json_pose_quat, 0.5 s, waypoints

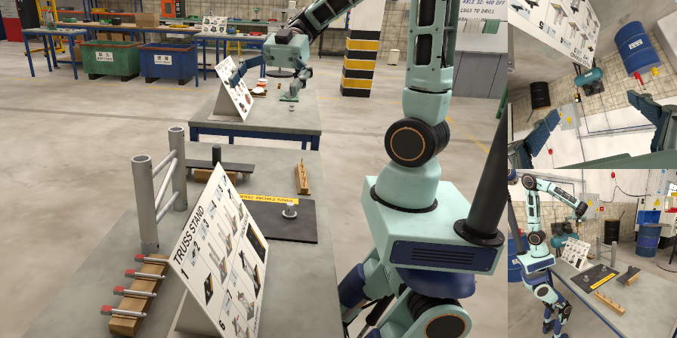R 378 -15 494, 33 84 -42, -93 38 2, 138. Base. Camera 322 783 671, 7 -90 -42, -99 -10 4
{"arm": {"position": [0.378, -0.015, 0.494], "rotation": [0.440, -0.467, 0.703, 0.307], "gripper": 0.138}, "base": [0.000, 0.000, 0.000]}

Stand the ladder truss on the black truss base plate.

{"arm": {"position": [0.407, -0.065, 0.378], "rotation": [0.233, -0.527, 0.800, 0.167]}}
